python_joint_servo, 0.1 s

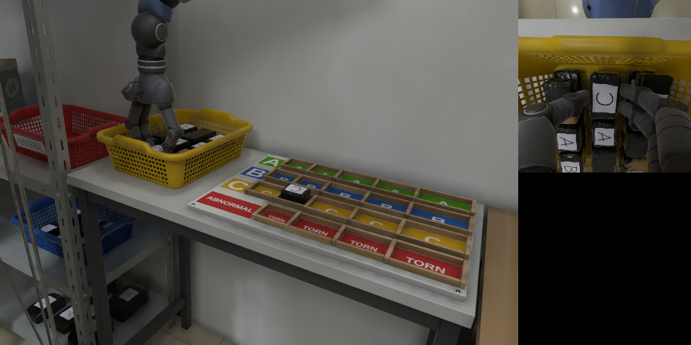R joints 78 24 -118 120 -67 -26 91, 482 -52 63, 0 0 -100, -5 100 0, 44, tips 0 -34 176, 15 33 178, -15 33 178. Torso joints 890. Base. Camera -123 -772 398, 76 52 -39, 59 -81 5
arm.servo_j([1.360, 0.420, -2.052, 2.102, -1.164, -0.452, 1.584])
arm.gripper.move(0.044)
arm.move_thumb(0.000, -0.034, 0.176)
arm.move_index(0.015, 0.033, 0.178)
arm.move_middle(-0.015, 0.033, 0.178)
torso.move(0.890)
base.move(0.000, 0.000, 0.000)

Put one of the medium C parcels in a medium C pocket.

arm.servo_j([1.393, 0.425, -2.034, 2.138, -1.191, -0.425, 1.601])
arm.gripper.move(0.029)
arm.move_thumb(0.000, -0.026, 0.174)
arm.move_index(0.015, 0.027, 0.177)
arm.move_middle(-0.015, 0.026, 0.177)
